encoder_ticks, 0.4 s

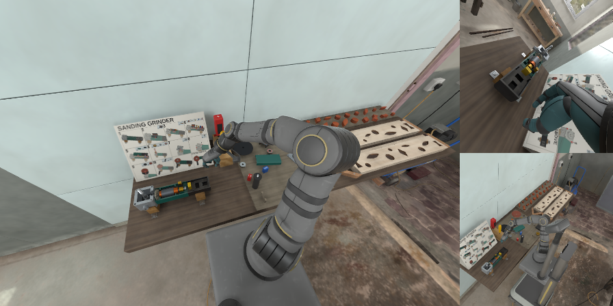R joints 57 24 66 118 18 41 -96, 424 108 117, 11 -3 -99, 8 100 -3, 15, tips 12 20 104, 13 59 105, 6 37 62. Torso joints 588. Base. Camera 14 138 676, 63 -17 -76, -27 -96 0
2697,2326,2795,3388,2257,2517,955,15,12,20,104,13,59,105,6,37,62,588,0,0,2048

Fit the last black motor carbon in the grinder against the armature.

2827,2410,2731,3313,2196,2590,797,16,13,20,104,13,59,105,6,37,62,588,0,0,2048
